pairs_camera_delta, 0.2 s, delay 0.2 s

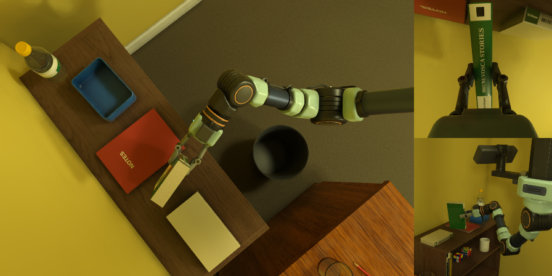R -65 64 917, -57 78 25, 82 57 10, 33. Base. Camera 1058, 1 -10 -99

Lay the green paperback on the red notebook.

position x=-16 y=-9 z=-17 rotation rx=+13.6 ry=-8.3 rz=-2.2 grip=-33 | base forward=+0 left=+0 turn_left=+0.0
